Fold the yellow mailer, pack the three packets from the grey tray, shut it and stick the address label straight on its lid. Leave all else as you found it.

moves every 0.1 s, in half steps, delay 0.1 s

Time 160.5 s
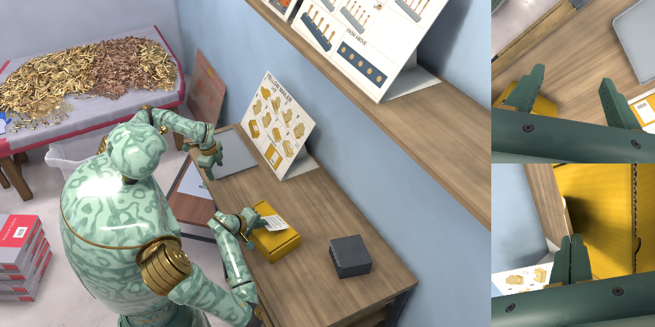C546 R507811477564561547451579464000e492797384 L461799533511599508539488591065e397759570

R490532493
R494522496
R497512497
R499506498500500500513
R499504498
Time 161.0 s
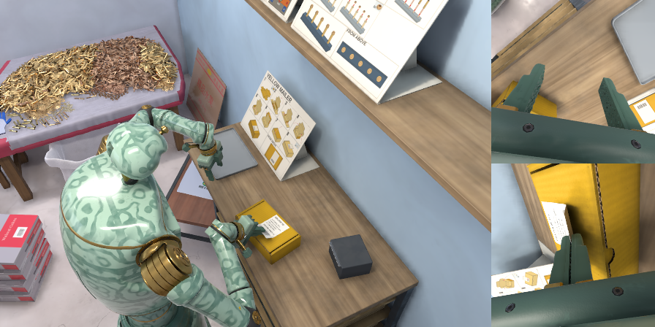C546 R505817476564561547451579464000e491798382 L461799533511599508539488591065e397759570

hold
hold
R497498499499500503500
R488490492492500512500e499504512
R478482486483500521500e490510522
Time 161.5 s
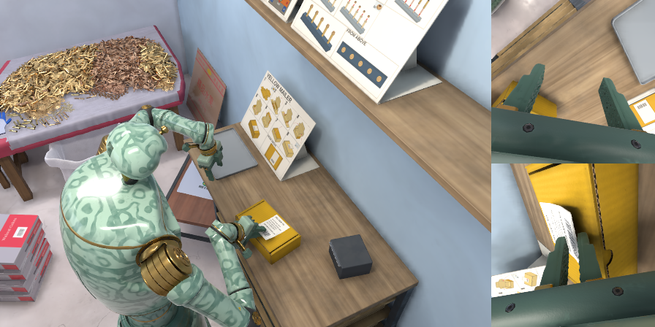C546 R505817476563563546449578463013e490798383 L461799533511599508539488591065e397759570

R474476481481500526500e479516531
R475478483481500526500e472520534
R482486488488500516500
hold
hold
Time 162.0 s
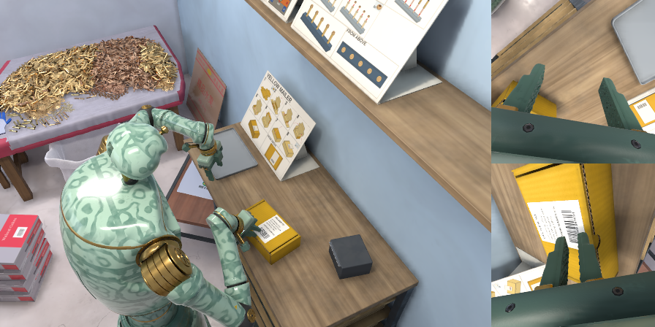C546 R499813472549579537437562453013e486802388 L461799533511599508539488591065e397759570

hold
R509502505493500510487
R517504508488500516500
R522504510485502520500
R519508509485502520500
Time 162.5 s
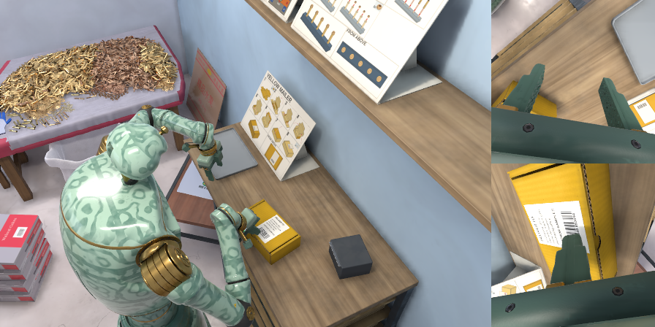C546 R502813473543584532432554450000e486802394 L461799533511599508539488591065e397759570

R517522510488500516500
R515536509493500510500
R509538505
R503528501
R500516500500500500500
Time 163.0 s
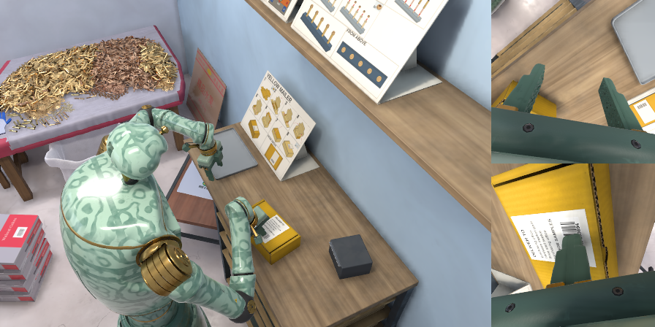C546 R505820475535590525427543447000e487801396 L461799533511599508539488591065e397759570

R500512500
R503502503499500503500
R510492509
R532492523
R548496534
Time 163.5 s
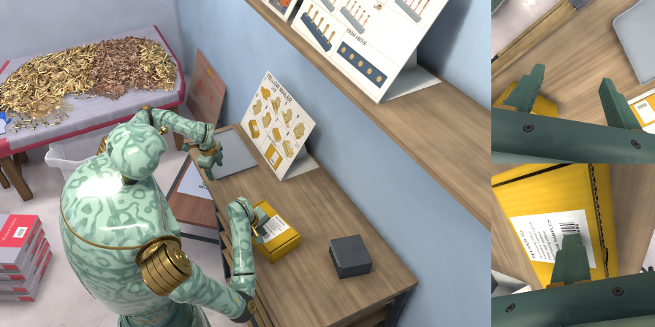C546 R507819476534591525426542447000e488800398 L461799533511599508539488591065e397759570

R536508526
R513516510
R500514500
R500510500
R503500501
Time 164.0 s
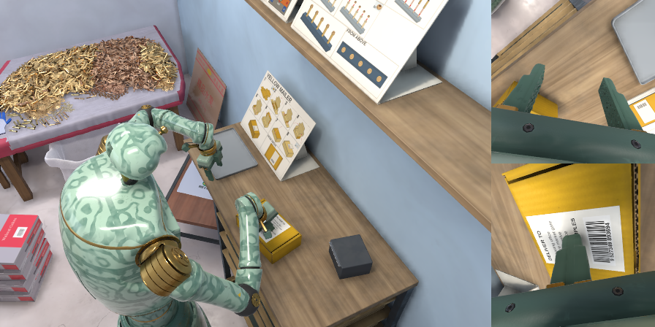C546 R513820481535590525427543447000e491798400 L461799533512599508539488591065e397759570

R511490506
R532490523
R548496534
R536508526
R515516509
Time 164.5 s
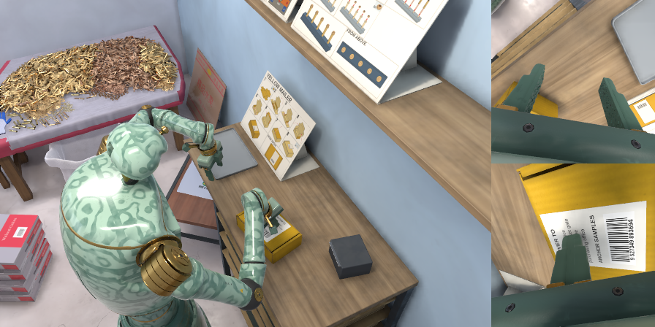C546 R519819485534591525426542447000e493795404 L461799533511599508539488591065e397759570

R500512500
hold
hold
hold
hold
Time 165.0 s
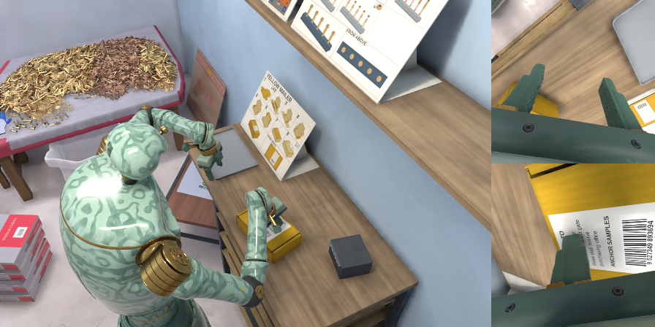C546 R521820486535590525427543447000e494794405 L461799533511599508539488591065e397759570

R500468496
R503430488499500503510
R513422459500506504508
R520446428499512507533
R529468406499518512500
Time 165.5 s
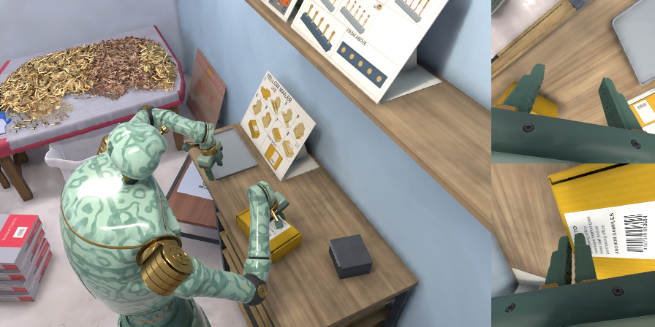C546 R523808479533592523423540450008e497792403 L461799533511599508539488591065e397759570

R532480400498522514540e532480429
R534486400496526515527e548458411
R533486398496526515517e545450408
R533486396497526517500e530456410
R531486397497526519500e517462416
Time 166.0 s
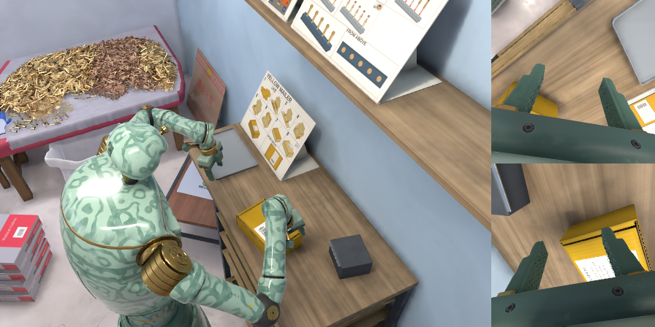C546 R532804453525596515410528467065e505784381 L461799533511599508539488591065e397759570

R533486398497526517500e512462418
R532486399497524517500e505462421
R532486399497524517500e500462426
R530486404496522515500
R519492439498516510500
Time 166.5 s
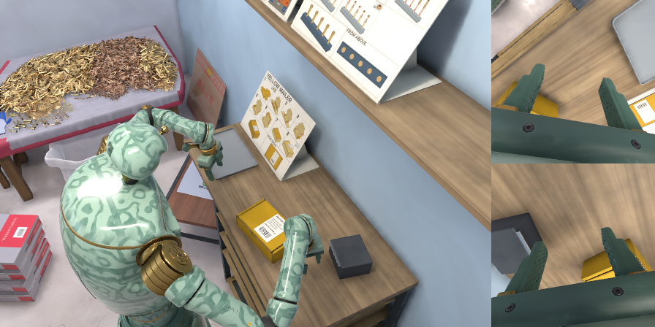C546 R540801429514599509402515486065e507776365 L461799533511599508539488591065e397759570

R506496478
R499500498
hold
hold
hold
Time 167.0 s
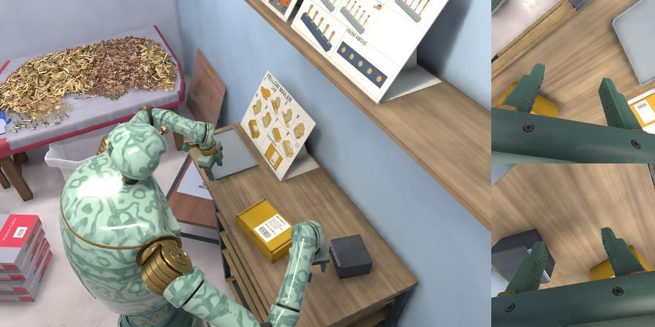C546 R542800424511599508401512491065e506773359 L461799533511599508539488591065e397759570

hold
hold
hold
hold
hold
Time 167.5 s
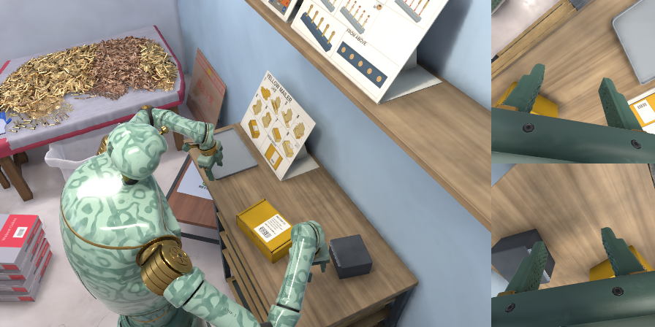C546 R542800424511599508401512491065e506773359 L461799533511599508539488591065e397759570

hold
hold
hold
hold
hold
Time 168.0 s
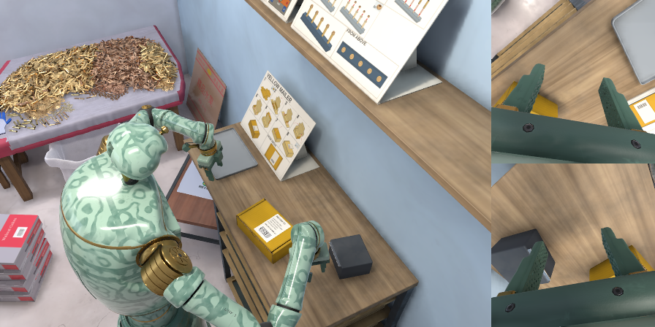C546 R542800424511599508401512491065e506773359 L461799533511599508539488591065e397759570

done
